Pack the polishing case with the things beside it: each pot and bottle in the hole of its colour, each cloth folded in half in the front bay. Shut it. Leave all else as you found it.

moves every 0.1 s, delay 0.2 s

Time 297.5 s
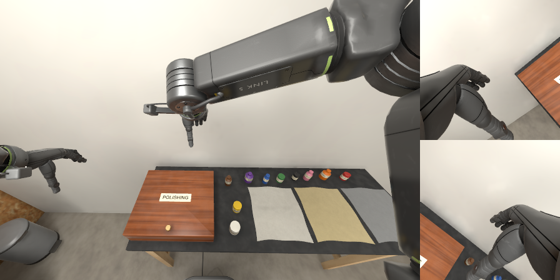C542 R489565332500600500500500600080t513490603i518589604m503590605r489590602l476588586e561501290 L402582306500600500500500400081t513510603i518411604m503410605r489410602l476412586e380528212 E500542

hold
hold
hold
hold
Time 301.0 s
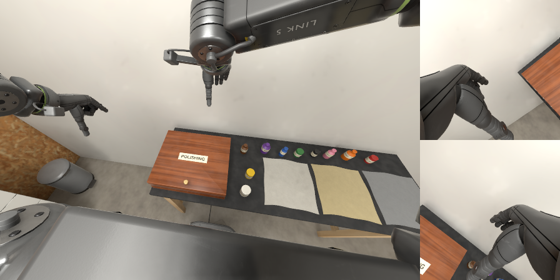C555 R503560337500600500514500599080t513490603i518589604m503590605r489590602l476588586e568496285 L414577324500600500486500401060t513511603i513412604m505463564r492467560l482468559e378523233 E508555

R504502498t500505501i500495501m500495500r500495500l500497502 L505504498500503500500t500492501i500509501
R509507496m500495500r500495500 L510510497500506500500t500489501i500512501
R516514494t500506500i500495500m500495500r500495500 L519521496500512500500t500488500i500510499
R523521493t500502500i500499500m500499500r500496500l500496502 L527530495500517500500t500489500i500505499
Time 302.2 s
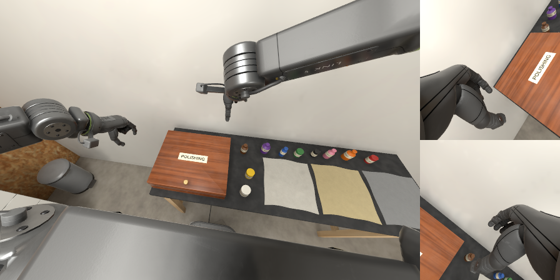C555 R518575333500600500514500599068t513500605i518579605m503581605r490581602l477579590e580501285 L431599321500600500448500414022t513485604i513437605m505463562r492467555l482467550e375532245 E508555

R530529490 L534539490502523500500l501500501
R530529490 L534537489503523501500
R529528490 L533534486504522501500
R529529490e526523499 L532532485505522502500
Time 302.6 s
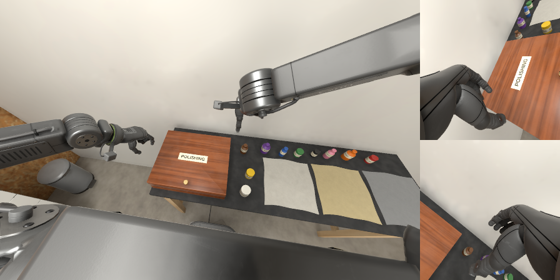C555 R527584330500600500514500599070t513498605i518581605m503581605r490581602l477579590e587504284 L442612319500600500429500430027t513488604i512433605m505463563r492467556l482467550e375542254 E508555

R530528490e529529498 L530530483506522502500
R530529490e531531496 L529528482507522502500
R530529490e533536494 L528526480508521502500
R530529490e531535492 L527524479509521502500
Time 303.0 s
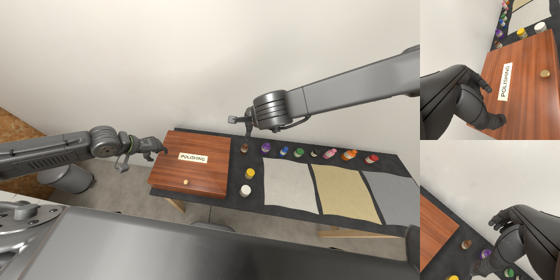C555 R536593328500600500514500599070t513498605i518581605m503581605r490581602l477579590e595511283 L452622315499600505414501449028t513489604i512433605m505463563r492467556l482467550e376552261 E508555

R530528490e531536489 L525522478510521502500
R530528490e531537486 L524521476510521502500
R530529491e531538483 L524520476511520502500
R529529490e529539481 L524520475511520502500
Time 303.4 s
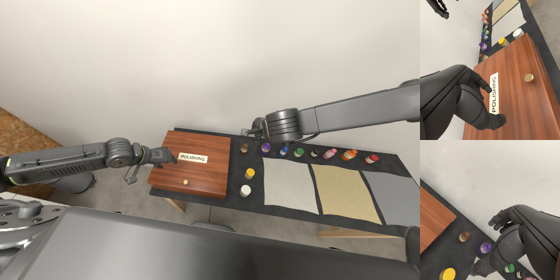C555 R544602325500600500514500599070t513498605i518581605m503581605r490581602l477579590e605521281 L460630310499599515405503470028t513489604i512433605m505463563r492467556l482467550e378560264 E508555

R529529490e529538477 L523519476511520502500
R529528490e526538475 L522519476510520502500
R527526491e523537474 L520518478510518502500
R524523492e520531475 L518516480509516502500
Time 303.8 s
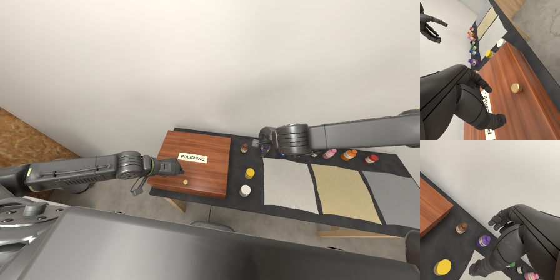C555 R553611322500600500514500599070t513498605i518581605m503581605r490581602l477579590e614533275 L467637303501596526400503492028t513489604i512433605m505463563r492467556l482467550e380567266 E508555

R519518494 L514512485507512501500
R513512496 L510508489504509501500
hold
R503503498 L502502496
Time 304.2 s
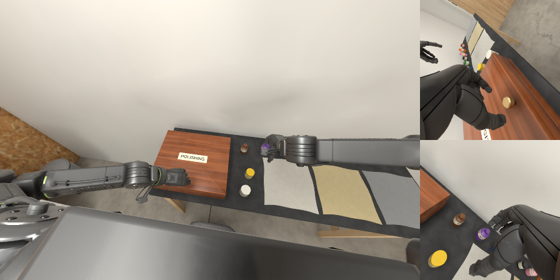C555 R561619320500600500514500599070t513498605i518581605m503581605r490581602l477579590e621543268 L473642298504593535401501511028t513489604i512433605m505463563r492467556l482467550e382573267 E508555

L500501498
hold
L500500499501500500500
hold
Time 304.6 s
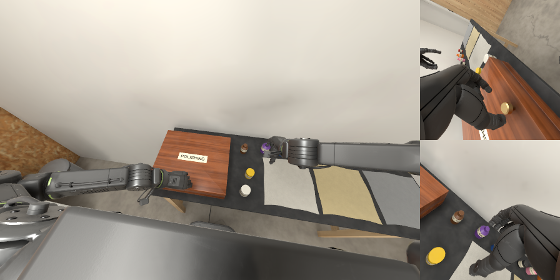C555 R563621320500600500514500599070t513498605i518581605m503581605r490581602l477579590e622544266 L474643296506593537401500515028t513489604i512433605m505463563r492467556l482467550e383575267 E508555

hold
L500499499
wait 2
L500499498
R500499498
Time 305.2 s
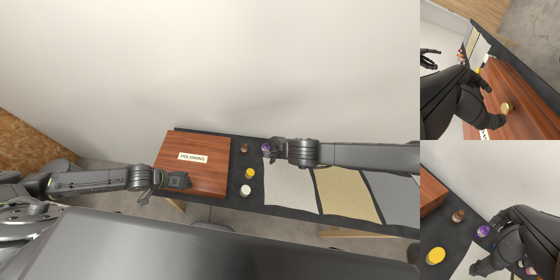C555 R563620320500600500514500599070t513498605i518581605m503581605r490581602l477579590e622544266 L474643296506593537401500515028t513489604i512433605m505463563r492467556l482467550e383575267 E508555

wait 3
R500499499 L499501499t500496500i500504500
L499504500t500494500i501506500
L500508502t501481497i502518497m500500498r500500498l500500498
L500513504t500496500i500504500m500500499r500499500l500501500
L501515506t499504500i499496500m500500501
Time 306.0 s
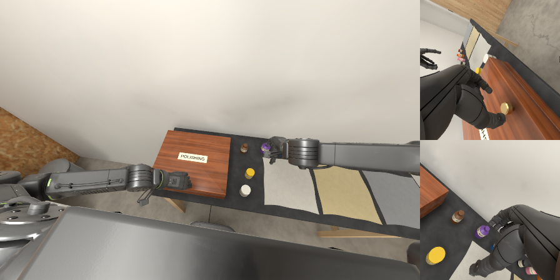C555 R563620320500600500514500599070t513498605i518581605m503581605r490581602l477579590e622544266 L474643296506593537401500515024t513486604i513436605m505464562r492467556l482467550e383575267 E508555

L500517506m500500501r500500501l500500501
L500516506499500500500
L500514505
L500511504
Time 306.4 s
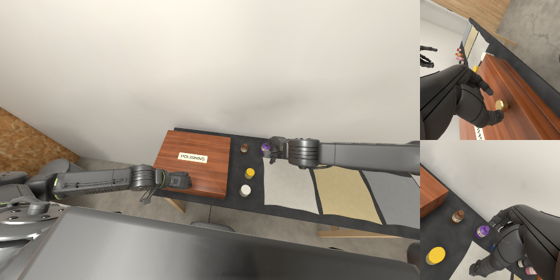C555 R563620320500600500514500599070t513498605i518581605m503581605r490581602l477579590e622544266 L474647298506593537401500515020t512483604i513438605m505464562r492466555l482468550e384577267 E508555

L500507502
L500504501
hold
hold
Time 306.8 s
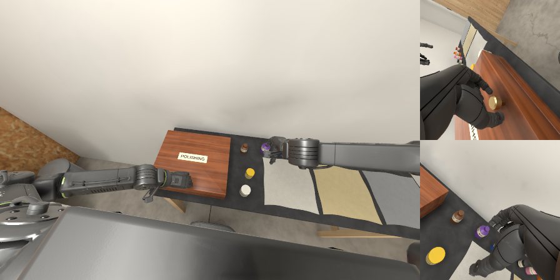C555 R563620320500600500514500599070t513498605i518581605m503581605r490581602l477579590e622544266 L474652300506593536401500515022t512485604i512437605m505464562r492466556l482467550e385579268 E508555

L500500499
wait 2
Lt500495500i500504500
hold
Li500504500
Lt500497500i500504500
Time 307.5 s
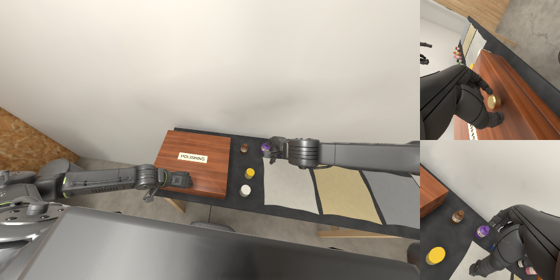C555 R563620320500600500514500599070t513498605i518581605m503581605r490581602l477579590e622544266 L474652300506593536401500515021t512484604i513437605m505464562r492466556l482467550e385579268 E508555

Lt500497500i500504500
Li500504500
Lt500497500i500504500
Lt500497500i500504500
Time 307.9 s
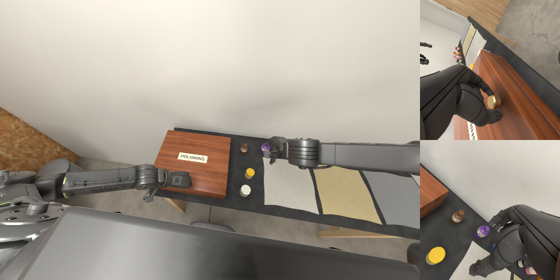C555 R563620320500600500514500599070t513498605i518581605m503581605r490581602l477579590e622544266 L474652300506593536401500515013t512479604i513442605m505464562r492466556l482467550e385579268 E508555

Lt500497500i500499500
Lt501500500i500502499
Lt501489497i502514496m500500499r500500499l500500499
Lt502478492i504525491m500500497r500500497l500500498
Lt504471487i506530485l501500498
Lm500500497l501500498
Lt503470487i505530485m500500497r500500498l501500498
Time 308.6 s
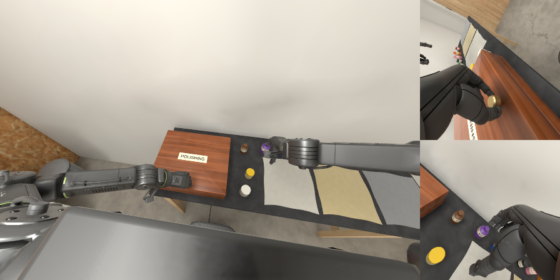C555 R563620320500600500514500599070t513498605i518581605m503581605r490581602l477579590e622544266 L474652300506593536401500515008t513475604i514446605m505464560r492466554l482467549e385579268 E508555

Lr500500498
L500500499501500500500t502478491i504523490m500500497r500500498l500500498
Lt502481493i503520492r500500498l500500498
Lt501487496i501514495m500500498r500500498
Lt502487496m500500498r500500498l500500498
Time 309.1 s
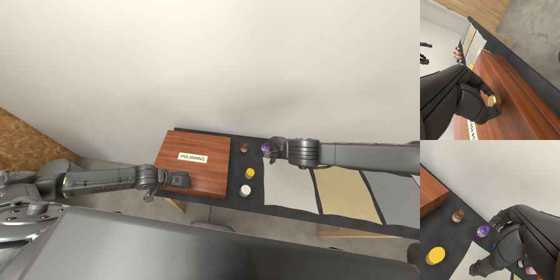C555 R563620320500600500514500599070t513498605i518581605m503581605r490581602l477579590e622544266 L474652300506593536401500515007t512475604i514446605m505463556r492466551l483467546e385579268 E508555

Lr500499498l500499498
Lm500499498
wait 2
L500498499r499499499l500499500
L500496500
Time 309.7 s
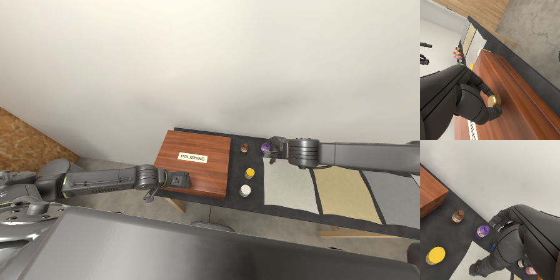C555 R563620320500600500514500599070t513498605i518581605m503581605r490581602l477579590e622544266 L474652300506593537401500515008t513475604i513446605m505462553r492466548l482466543e385579268 E508555

L500492501500501500500
L500488502t501485495i503516495r500499499
L500485502t501481493i503519493
L500484503t501478492i504522491
L500484503t502476490i505525489
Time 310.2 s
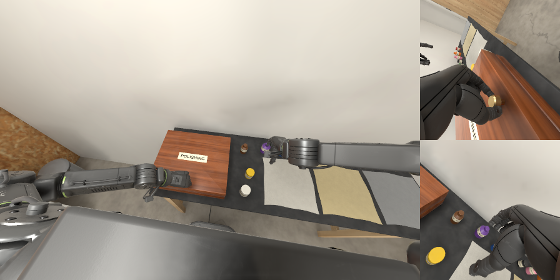C555 R563620320500600500514500599070t513498605i518581605m503581605r490581602l477579590e622544266 L474651300506593537401500516009t513475604i513446605m505462553r491465547l482465543e385579269 E508555

L501484503t502473488i505527487
L501485503t503471487i506530485
L501486503
L500489502
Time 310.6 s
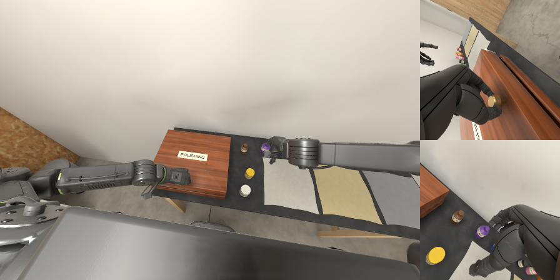C555 R563620320500600500514500599070t513498605i518581605m503581605r490581602l477579590e622544266 L474646302506593537401500516008t513475604i513446605m505462552r491464547l482465543e384576269 E508555

L500492501
L500494500
hold
hold
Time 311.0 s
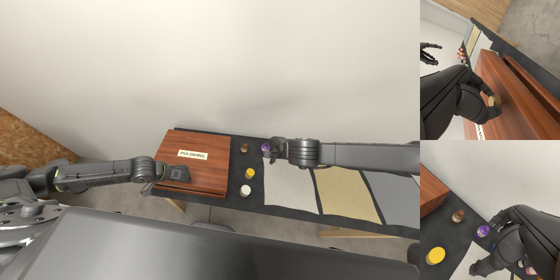C555 R563620320500600500514500599070t513498605i518581605m503581605r490581602l477579590e622544266 L475643303506593537401500516008t513475604i513447605m505463552r491464547l482465543e384575270 E508555

hold
hold
L500495500
L500491501
L501483504
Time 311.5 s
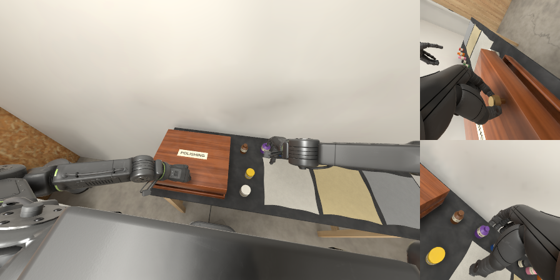C555 R563620320500600500514500599070t513498605i518581605m503581605r490581602l477579590e622544266 L475642303506593537401500516008t513475604i513447605m505463552r491464547l482465543e384575270 E508555

L501476508
L502471511
L502470512
L502470513
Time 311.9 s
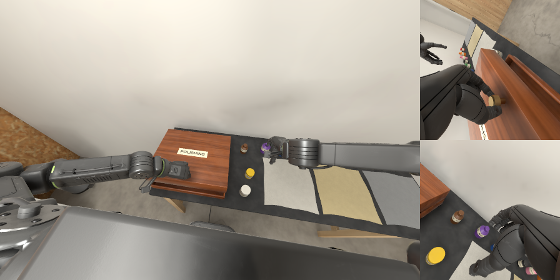C555 R563620320500600500514500599070t513498605i518581605m503581605r490581602l477579590e622544265 L475637305506593537401500516008t513475604i513447605m505463552r491464547l482465543e384573271 E508555

L502470514501500500500
L503470515
L503470516
L503471517e504491512
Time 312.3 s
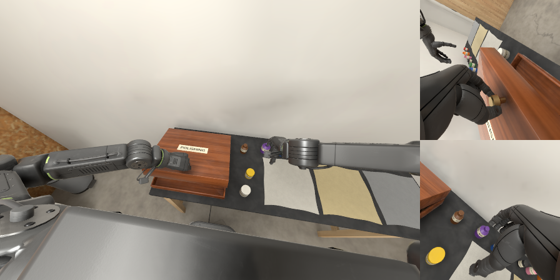C555 R563620319500600500514500599070t513498605i518581605m503581605r490581602l477579590e622544265 L476629309506593537401500516008t513475604i513447605m505463552r491464547l482465543e383570273 E508555

L503471518e505491513
L503472519
L504473519
L504474520
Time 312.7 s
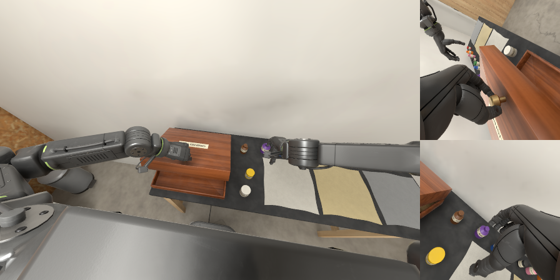C555 R563621319500600500514500599070t513498605i518581605m503581605r490581602l477579590e622544265 L477621315506593537401500516008t513475604i513447605m505463552r491464547l482465543e384568276 E508555

L504474521
L504475522
L504476522
L504477523
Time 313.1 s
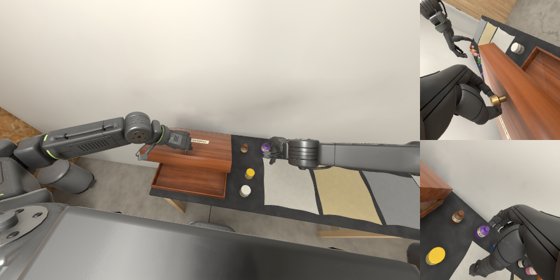C555 R563621319500600500514500599070t513498605i518581605m503581605r490581602l477579590e622544265 L478613322506593537401500516008t513475604i513447605m505463552r491464547l482465543e386566280 E508555

L504478524
L505478525
L505479525t502470486
L505481526
